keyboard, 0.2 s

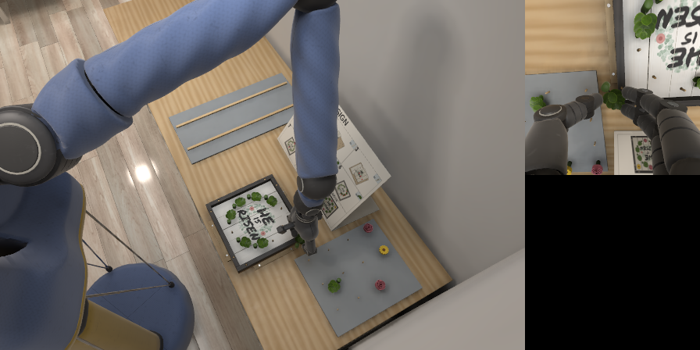R 107 1115 411, 2 100 -1, -34 2 94, 28, tips 0 -27 176, 15 24 178, -15 25 178. Base. Camera 1187, -1 87 50, 100 2 0

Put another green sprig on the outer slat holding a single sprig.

> a39 w15 x15
